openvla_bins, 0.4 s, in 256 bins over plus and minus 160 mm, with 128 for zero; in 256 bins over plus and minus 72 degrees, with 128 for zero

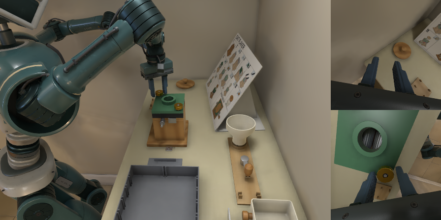R -25 -69 991, 7 84 54, -90 28 -33, 39. L -106 -315 1263, 65 35 68, 55 40 -73, 29. Base. Camera 618, -8 -85 -52

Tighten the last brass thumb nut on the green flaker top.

128 128 128 125 86 101 91 128 128 128 128 128 128 67 128 128 128
